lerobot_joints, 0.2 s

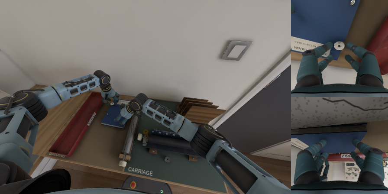R joints 52 -5 -71 71 57 -61 -109, 437 219 45, 6 59 -81, -99 10 0, 60, tips 19 -38 131, 19 38 131, -19 38 131, -19 -38 131. L joints 73 52 -85 80 78 -76 -48, 546 321 39, 8 2 -100, -22 97 0, 31, tips 18 23 131, 19 -23 131, -19 -23 131, -19 23 131. Torso joints 686. Base. Camera 130 14 586, 67 11 -74, 16 -99 0
{"right_j1.pos": 51.5, "right_j2.pos": -5.3, "right_j3.pos": -70.8, "right_j4.pos": 71.3, "right_j5.pos": 57.4, "right_j6.pos": -60.8, "right_j7.pos": -108.8, "right_grip.pos": 53, "right_thumb_x.pos": 18.6, "right_thumb_y.pos": -38.0, "right_thumb_z.pos": 130.8, "right_index_x.pos": 18.6, "right_index_y.pos": 37.8, "right_index_z.pos": 131.0, "right_middle_x.pos": -18.6, "right_middle_y.pos": 37.6, "right_middle_z.pos": 131.0, "right_ring_x.pos": -18.6, "right_ring_y.pos": -37.5, "right_ring_z.pos": 131.2, "left_j1.pos": 72.7, "left_j2.pos": 52.0, "left_j3.pos": -85.3, "left_j4.pos": 80.2, "left_j5.pos": 77.9, "left_j6.pos": -75.9, "left_j7.pos": -47.8, "left_grip.pos": 27, "left_thumb_x.pos": 18.5, "left_thumb_y.pos": 23.4, "left_thumb_z.pos": 131.0, "left_index_x.pos": 18.6, "left_index_y.pos": -23.3, "left_index_z.pos": 130.8, "left_middle_x.pos": -18.6, "left_middle_y.pos": -23.2, "left_middle_z.pos": 130.8, "left_ring_x.pos": -18.6, "left_ring_y.pos": 22.7, "left_ring_z.pos": 130.6, "t1.pos": 686.2, "forward.pos": 0.0, "left.pos": 0.0, "turn_left.pos": 0.0}

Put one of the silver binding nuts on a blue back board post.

{"right_j1.pos": 51.1, "right_j2.pos": -5.5, "right_j3.pos": -71.0, "right_j4.pos": 70.1, "right_j5.pos": 57.4, "right_j6.pos": -60.1, "right_j7.pos": -109.5, "right_grip.pos": 59, "right_thumb_x.pos": 19.6, "right_thumb_y.pos": -40.6, "right_thumb_z.pos": 131.3, "right_index_x.pos": 18.6, "right_index_y.pos": 40.9, "right_index_z.pos": 131.4, "right_middle_x.pos": -18.6, "right_middle_y.pos": 37.9, "right_middle_z.pos": 131.1, "right_ring_x.pos": -18.6, "right_ring_y.pos": -38.4, "right_ring_z.pos": 131.0, "left_j1.pos": 72.5, "left_j2.pos": 51.9, "left_j3.pos": -85.0, "left_j4.pos": 79.9, "left_j5.pos": 76.4, "left_j6.pos": -78.4, "left_j7.pos": -12.8, "left_grip.pos": 27, "left_thumb_x.pos": 18.5, "left_thumb_y.pos": 24.1, "left_thumb_z.pos": 130.3, "left_index_x.pos": 18.6, "left_index_y.pos": -23.4, "left_index_z.pos": 130.8, "left_middle_x.pos": -18.6, "left_middle_y.pos": -23.0, "left_middle_z.pos": 130.9, "left_ring_x.pos": -18.6, "left_ring_y.pos": 22.2, "left_ring_z.pos": 130.8, "t1.pos": 685.4, "forward.pos": 0.0, "left.pos": 0.0, "turn_left.pos": 0.0}
